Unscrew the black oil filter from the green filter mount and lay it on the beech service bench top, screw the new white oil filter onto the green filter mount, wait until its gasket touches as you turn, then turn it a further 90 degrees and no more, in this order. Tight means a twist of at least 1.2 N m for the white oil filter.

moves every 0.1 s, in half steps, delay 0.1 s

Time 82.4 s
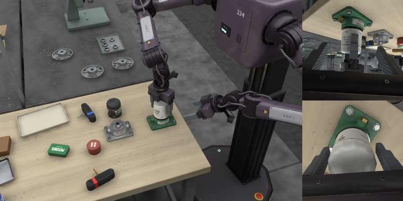C542 R507749510500600500585500447082e491655577 L537734494429559538452500412088e646681420

R502498502500398500500
R502498500500398500500
R502498502500398500500
R500498500500398500500e494480486
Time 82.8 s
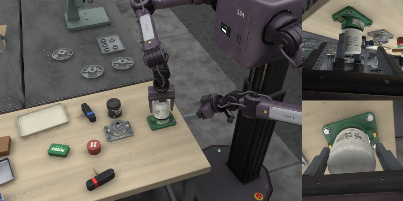C542 R507749510500600500597500523082e489651575 L537735494429559538452500412088e646681420

R502500502500398500500
R502498502500398500500
R502498502500398500500e494476488
R502498500500398500500
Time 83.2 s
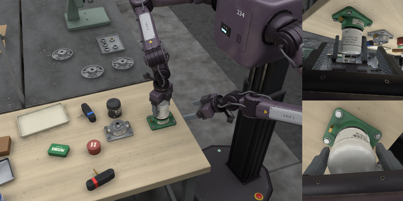C542 R507749510500600501552500585082e488647573 L537734494429559538452500412088e646681420

R502498500500398500500
R500498500500398500500e496476484
R500500502500400500500
R502500502500398500500
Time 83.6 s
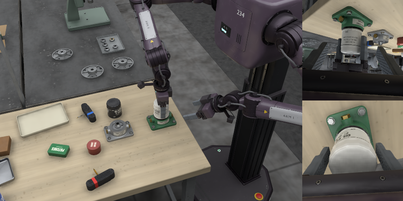C542 R507749509500600501476499597082e487642569 L537734494429559538452500412088e646681420

R502498502500398500500
R502498502500398498500e498472482
R502498500500400498500e498480488
R500498500500398500500e500494494
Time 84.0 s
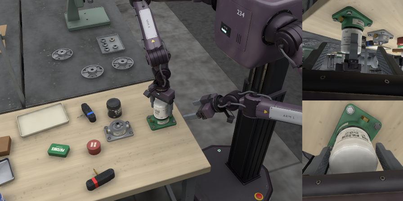C542 R507749510500600501415500552082e487636566 L537734494429559538452500412088e646681420

R502500502500398500500e500502500
R502500502500398500500e500504502
R502498502500398500500
R502498502500398500500e500498500
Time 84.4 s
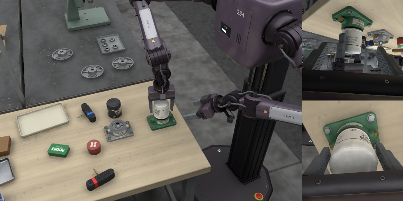C542 R507749510500600501403500476082e487636565 L537734494429559538452500412088e646681420

R502498500500398498500
R502500502500398498500e502502502
R500500500500398500500
R502500502500398500500
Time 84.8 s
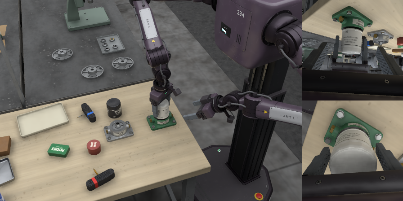C542 R508749510500600500449500414082e487635565 L537735494429559538452500412088e646682420

R500498500500406500500
R500498502500444500500
R502498502500482500500
hold
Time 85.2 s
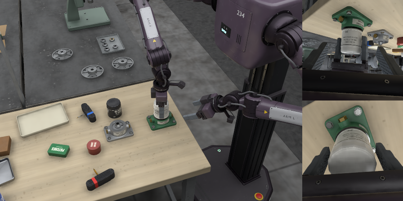C542 R507749510500600501501501400082e487631562 L537734494429559538452500412088e646682420

R500498502500500500460
R500498500500500500460
R502500500500500500460
R502500502
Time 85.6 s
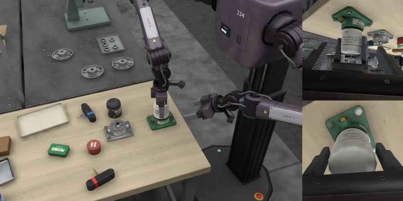C542 R507749509500600501502501400082e487631562 L537734494429559538452500412088e646682420

hold
R500498502500500500460
R500498500500500500490
R500498500500500500490
R500498502500500500490
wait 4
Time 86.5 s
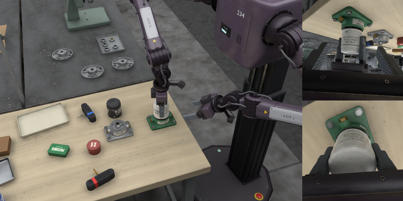C542 R507749510500600501502501400068e487631562 L537734494429559538452500412088e646682420

R502498500500544500500
R502498500500588502500
R502498502500602502500
R502498502500602502500
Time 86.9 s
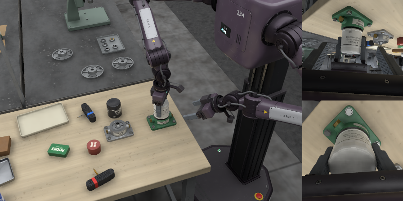C542 R507749510500600501460501409068e487634564 L537735494429559538452500412088e646682420

R502498502500602502500
R502498502500602502500
R502498502500602502500
R502498504500602502500
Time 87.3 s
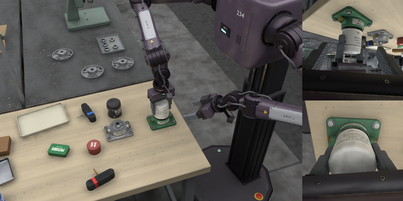C542 R507749509500600500407501464068e487640569 L537734494429559538452500412088e646682420

R502498504500602502500e504518508
R504498504500602502500
R504498504500602502500
R504498504502600502500
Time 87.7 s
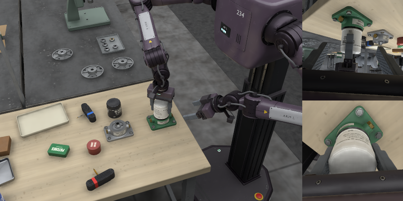C542 R507749509501600500409501542068e488645572 L537735494429559538452500412088e646681420

R504498504502600502500
R506498502502602502500
R506498502502602502500e504518502
R506498502502602502500
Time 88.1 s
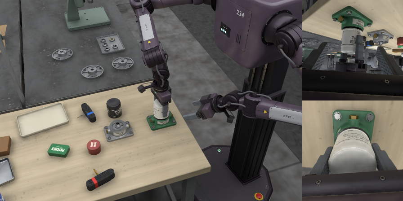C542 R507749509500600500465500594068e489650575 L537735494429559538452500412088e646681420

R506498502502602502500
R506498502502602500500
R506498502502600500500e504514498
R506498500502600500500e496494492
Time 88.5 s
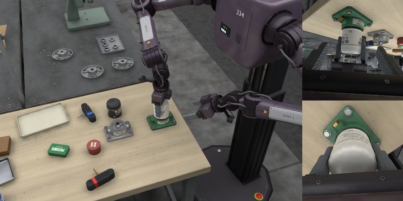C542 R507749510500600500542500591067e490654577 L537735494429559538452500412088e646681420

R506498500502602500500
R506498500502602500500e500504494
R506498500502602500500e496494490
R504498500502602500500
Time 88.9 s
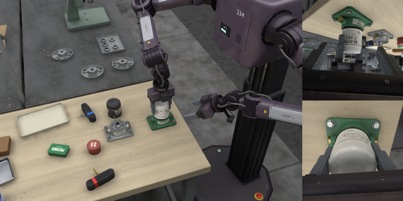C542 R507749510500600500594500534067e491655577 L537734494429559538452500412088e646681420

R504498500502602500500e500504496
R504498500500600500500e498494490
R504498500500602500500
R504498500500602500500e504512500
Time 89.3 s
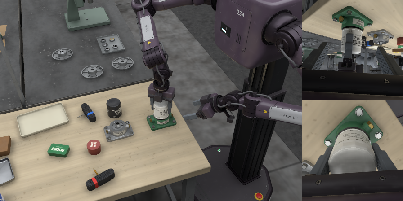C542 R507749510500600500591500458067e490654576 L537734494429559538452500412088e646681420

R502498500500602500500
R502498500500594500500
R502498500500558500500
R502498500500520500500
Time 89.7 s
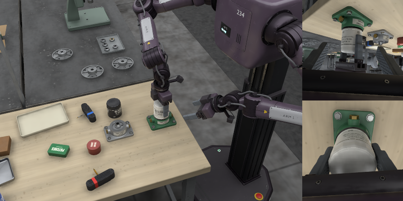C542 R507749510500600500540500409067e492658577 L537734494429559538452500412088e646681420

hold
hold
R502498500500500500515
hold
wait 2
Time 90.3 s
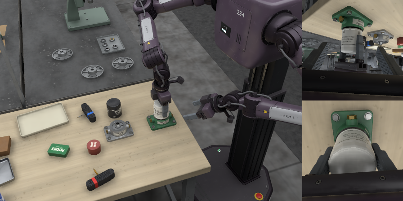C542 R507749510500600500537500407070e492658578 L537735494429559538452500412088e646681420

hold
hold
R502500502500476500500
R502500502500434500500e494484492
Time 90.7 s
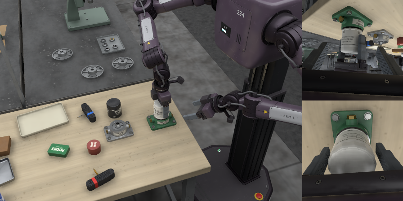C542 R507749510500600500539500408082e492658577 L537735494429559538452500412088e646681420

R500498502500408500500
R500498502500400500500
R502500500500398500500
R502498500500398500500e492480488
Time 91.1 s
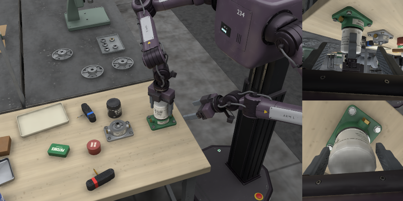C542 R507749510500600500589500455082e491655576 L537735494429559538452500412088e646681420

R502498502500398500500
R502498502500398500500
R502500500500398500500e494480488
R500498500500396500500
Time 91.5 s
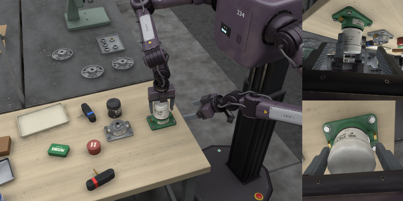C542 R507749510500600500595500532082e489651575 L537734494429559538452500412088e646682420

R502498502500398500500
R502498502500400500500
R502498502500398500500e494474484
R502500502500398500500
